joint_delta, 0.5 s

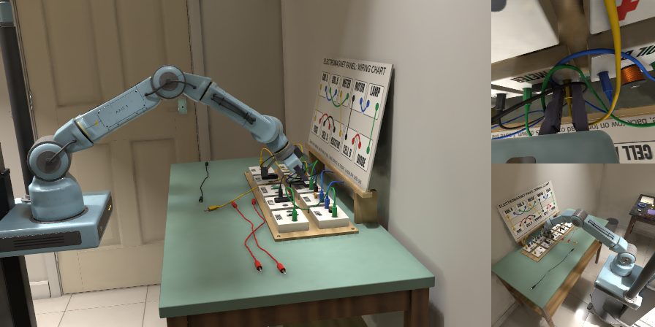R joints -9 57 -14 70 18 23 -19, 813 21 857, 57 -1 -82, 4 100 1, 15. Torso joints 474. Base. Camera 468 -1476 1304, 11 96 -25, 99 -12 -6

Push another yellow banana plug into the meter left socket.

R491479488518491521503501 B500500500
